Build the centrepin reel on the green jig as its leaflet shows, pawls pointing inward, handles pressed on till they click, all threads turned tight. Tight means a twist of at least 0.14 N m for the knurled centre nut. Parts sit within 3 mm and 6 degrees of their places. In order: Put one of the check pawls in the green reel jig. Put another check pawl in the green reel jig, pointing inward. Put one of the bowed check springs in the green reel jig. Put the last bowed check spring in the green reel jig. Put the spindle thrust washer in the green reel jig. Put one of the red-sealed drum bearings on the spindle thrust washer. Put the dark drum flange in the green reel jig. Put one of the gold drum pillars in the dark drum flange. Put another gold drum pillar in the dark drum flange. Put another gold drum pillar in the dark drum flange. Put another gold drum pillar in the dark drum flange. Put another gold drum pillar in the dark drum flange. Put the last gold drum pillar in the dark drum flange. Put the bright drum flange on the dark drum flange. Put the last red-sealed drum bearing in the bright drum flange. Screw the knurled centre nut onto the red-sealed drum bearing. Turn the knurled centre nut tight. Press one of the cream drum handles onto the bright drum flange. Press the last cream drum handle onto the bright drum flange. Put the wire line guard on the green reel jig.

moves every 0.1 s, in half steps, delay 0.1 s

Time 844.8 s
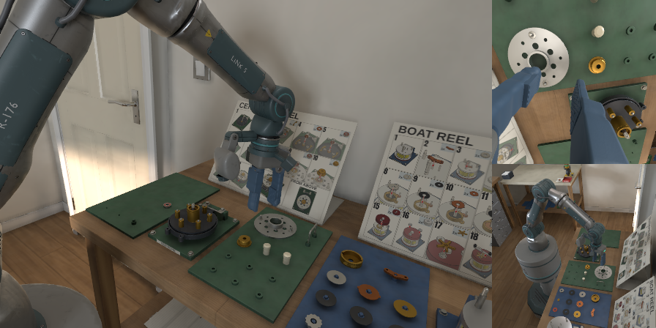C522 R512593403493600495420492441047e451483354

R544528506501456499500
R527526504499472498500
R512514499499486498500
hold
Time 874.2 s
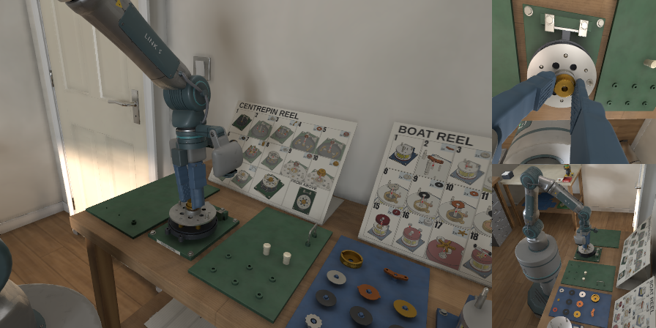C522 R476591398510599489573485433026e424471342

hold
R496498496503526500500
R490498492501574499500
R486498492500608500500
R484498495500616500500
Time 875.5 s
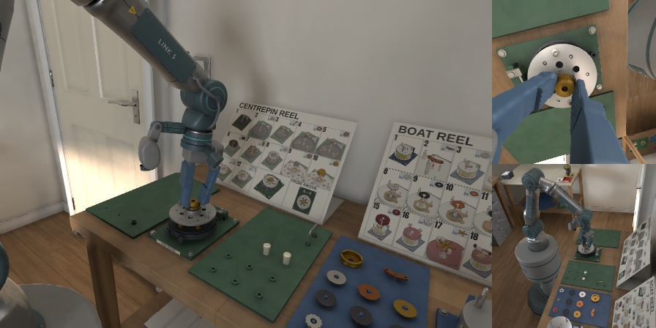C522 R470591398487599493412485455026e428472343

R502498512500618498500
R505498510500618500500
R507498508500616500500
R508498507502616499500
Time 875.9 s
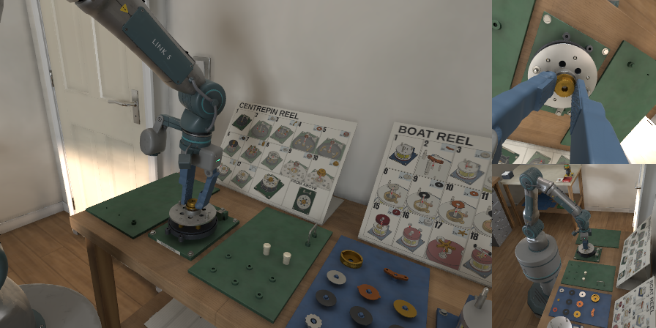C522 R471591402488599506414486549026e426471340

R511498504501618499500
R512498501500618500500
R512498498500616500500
R513498496500614500500
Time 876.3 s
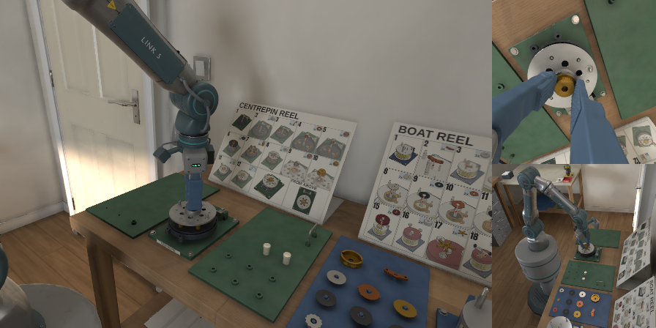C522 R473591404496599513473487595026e423471338

R512498494500612500500
R510498489502612500500
R507498487502612499500
R506498485500612500500
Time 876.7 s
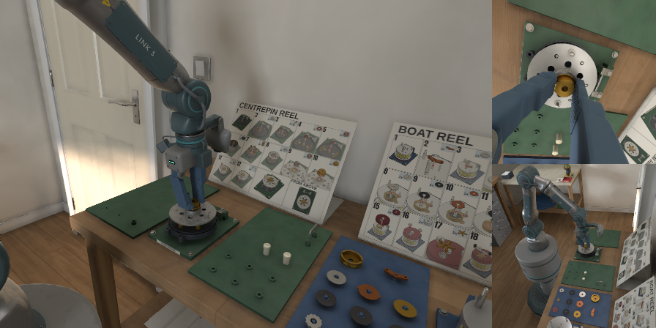C522 R476591403508599510563487577026e422470337

R503498484498612499500
R499498484498614499500
R498498485500602500500
R497498490500560500500
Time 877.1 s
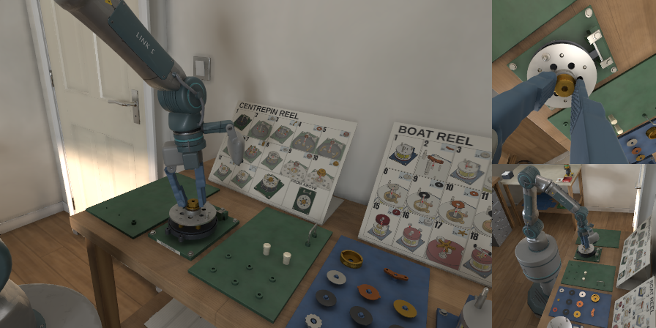C522 R477591401514599501598486515026e422470339

R498498496
R498498498500502500500
hold
hold
R498498498500500500510
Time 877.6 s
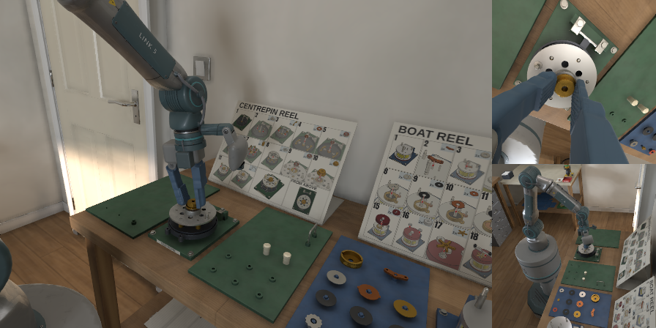C522 R477591399513599496596486477026e422471340

hold
hold
hold
R500498498
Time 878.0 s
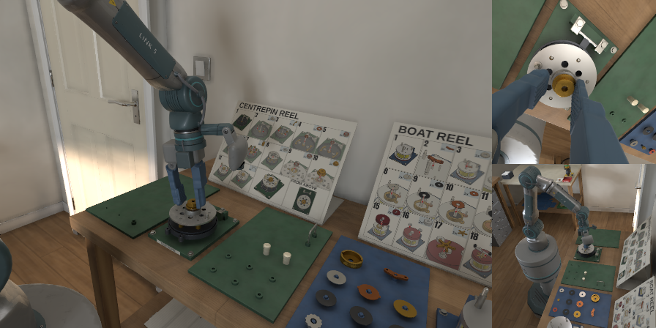C522 R477591399513599496596486477036e422471340

R502498498
R504496499500484500500
R503496505500440500500
R500498512500402502500
R496498514500388500500
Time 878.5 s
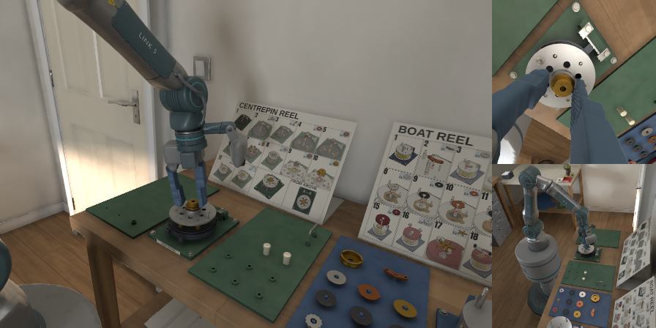C522 R478591400514599498599486496036e422471340

R494498513502386500500
R487496510502386501500
R487496508502388501500
R484498506500388500500
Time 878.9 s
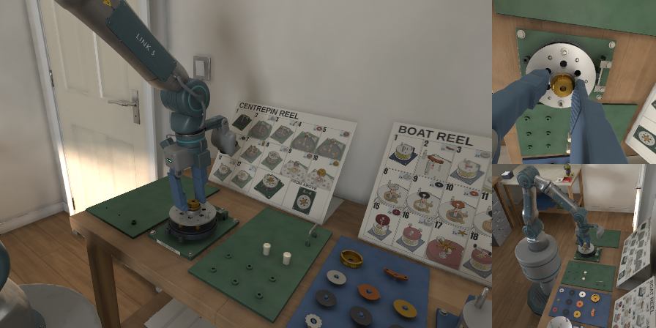C522 R476591403508599510560487579036e422470338

R483498503500388500500
R481498500501386502500
R481496494500384502500
R483498490500382500500
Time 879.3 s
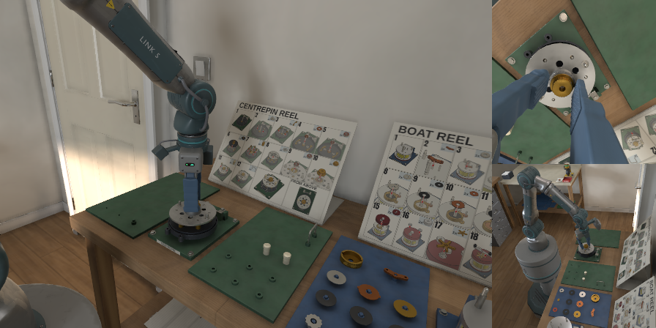C522 R473591404497599513481487597036e423471338

R485498489502382501500
R488498486502382501500
R490498482500382500500
R492498481498382501500
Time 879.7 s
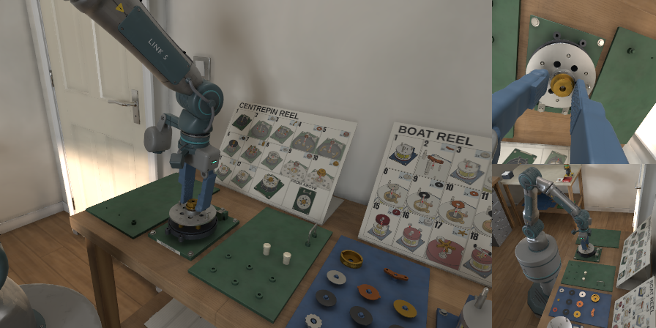C522 R470591402487599507413486546036e425471340

R497498482498382501500
R501498482500382500500
R504496480500384500500
R508498482500384500500
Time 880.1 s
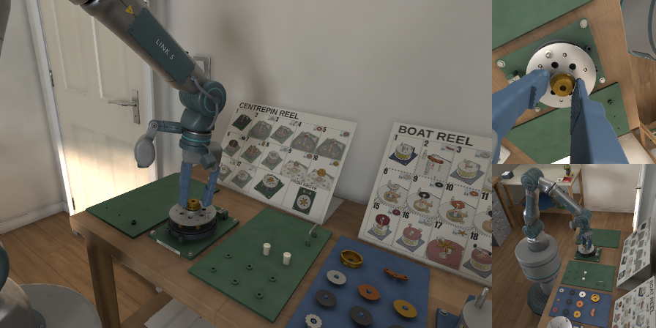C522 R470591398486599495409485461036e427472342

R511498485500382500500
R514498488499382499500
R516498491499384498500
R516498496500384500500
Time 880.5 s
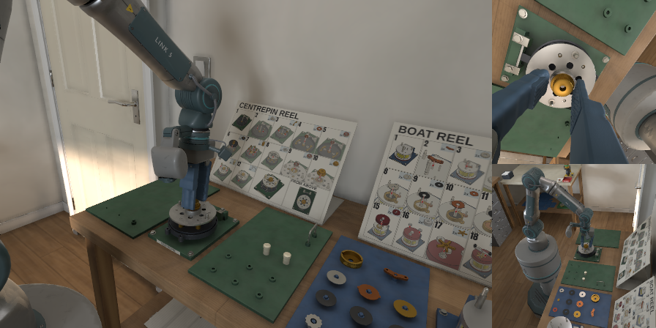C522 R473591396495599486473485405036e427472344

R516498499500382500500
R516496503500382500500
R513496506501388498500
R506498506501428498500
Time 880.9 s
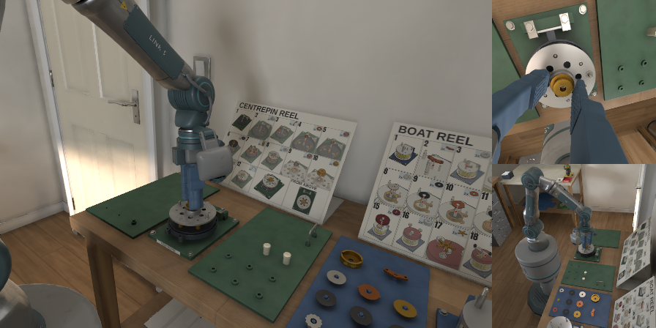C522 R476591397507599487556486419036e425472343

R497498503500474500488
hold
hold
hold
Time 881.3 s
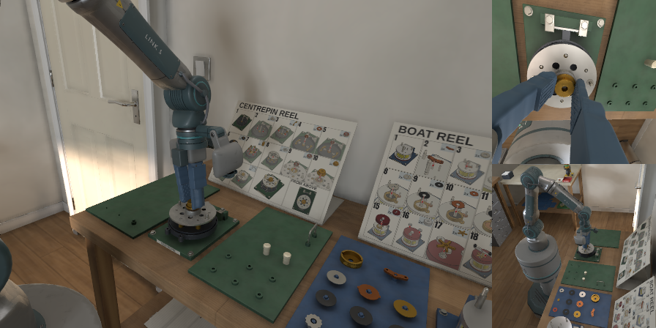C522 R476591398509599489572486433026e424471342

R497498497501506499500
R493498495501544499500
R489498491500590500500
R485498493500614500500
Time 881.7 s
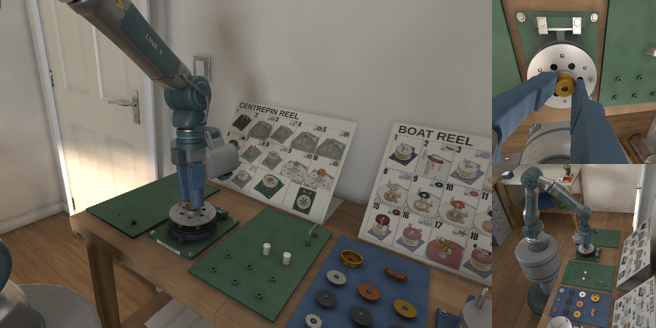C522 R476591397508599488555486418026e424471342

R484498496500618500500
R484498497502618501500
R484498501502620500500
R487498504500618500500
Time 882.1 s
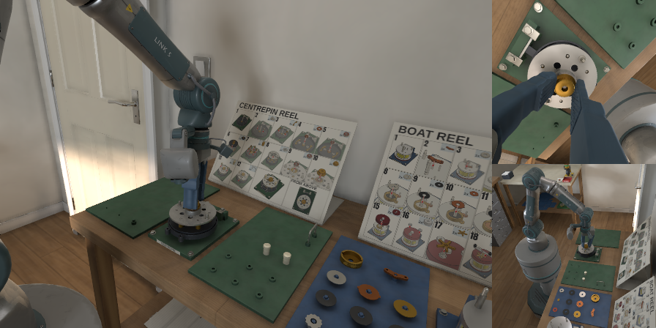C522 R473591397496599486472486405026e426472344

R488498507500618500500
R490498510500618500500
R493498510501618501500
R496498511502616501500
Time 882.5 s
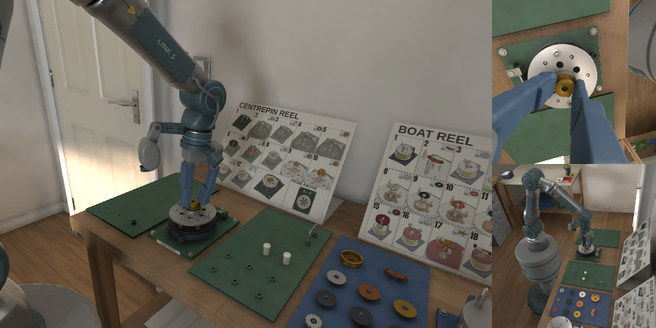C522 R470591399487599494408486463026e428472344

R498498512500616500500
R503498510500618500500
R505498509500618500500
R507498508500616500500
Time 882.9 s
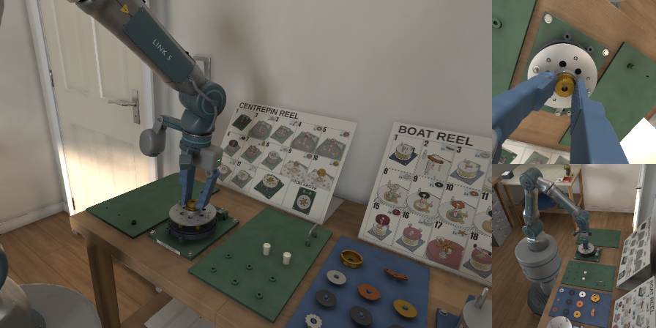C522 R470591401487599505408486537026e427472341

R509498506500616500500
R511498503501618499500
R513498501501618498500
R511498497500616500500
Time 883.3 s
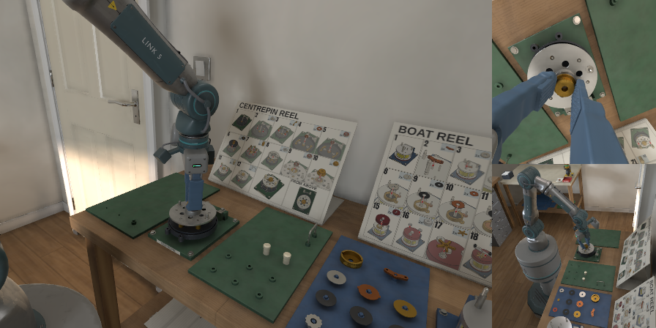C522 R473591404497599513482487597026e424471338

R513498495500612500500
R511498491500612500500
R509498489500612500500
R506498487500612500500
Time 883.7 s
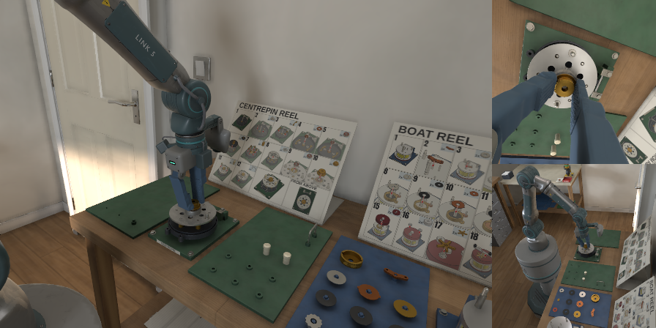C522 R476591403508599510561487578026e422470337

R506498486500612500500
R503498485500614500500
R500498485500616500500
R498498487500586498500
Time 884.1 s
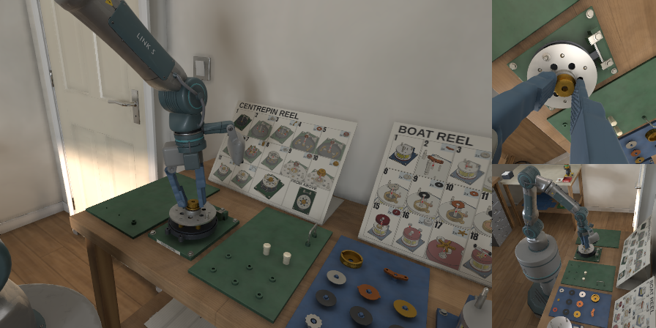C522 R477591400513599500599487505026e422470339

R498498492500540498500
hold
hold
R498498498500498500510
hold
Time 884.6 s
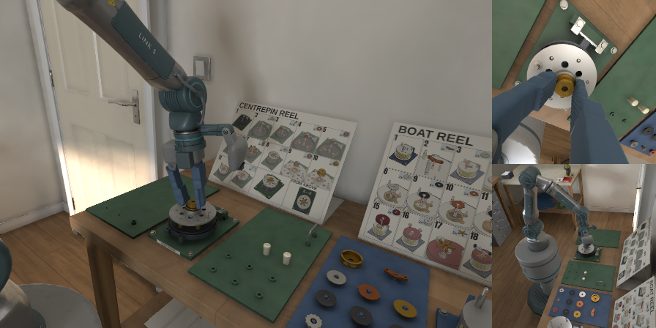C522 R477591399513599496596486477026e422471340

hold
hold
hold
R500498498
R503498497
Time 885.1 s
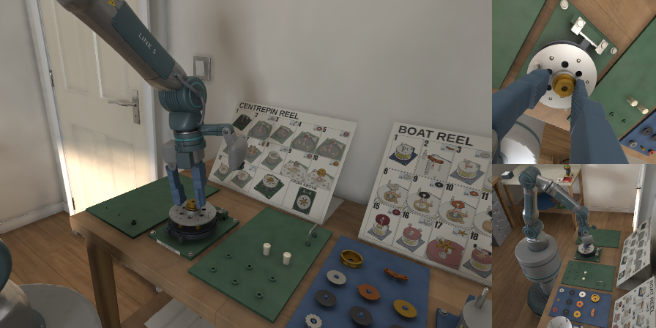C522 R477591399514599496596486478036e422471340

R504498501500470500500
R502498510500422500500
R498496512500392500500
R495496514500386500500
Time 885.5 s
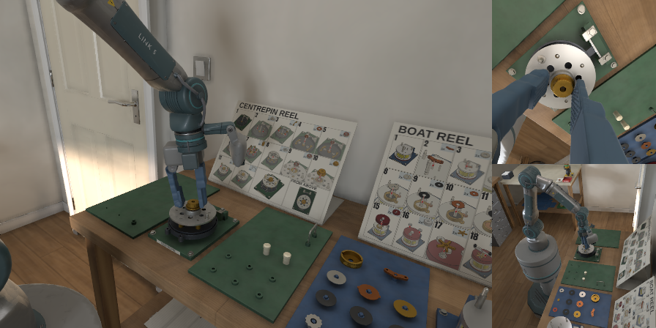C522 R478591401514599501598486515036e422471339

R490498512500388500500
R488498510500388500500
R486496507502388501500
R485496504501388502500
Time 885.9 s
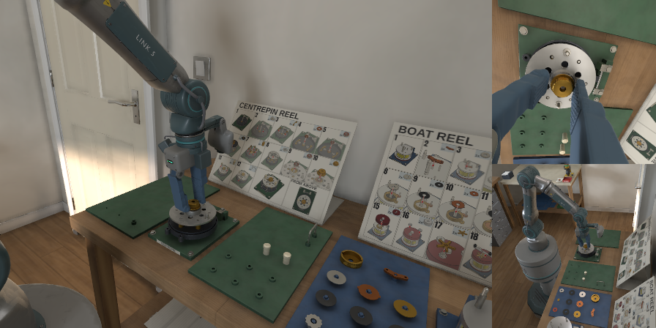C522 R476591404508599511554487583036e422470338

R483498502500386500500
R481498499500384500500
R482498494500384502500
R484498489500382502500
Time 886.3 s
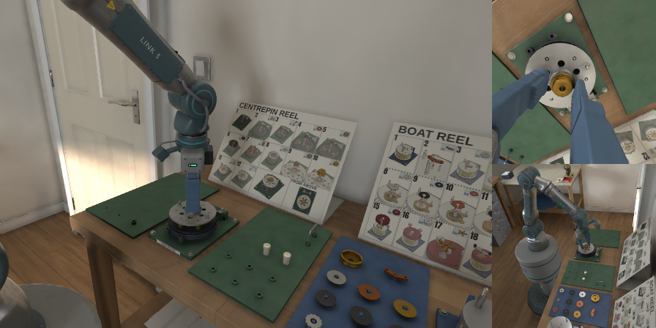C522 R472591404496599513472487595036e423471338

R486498487500382500500
R486498485500382500500
R490498482500382500500
R494498480498382501500
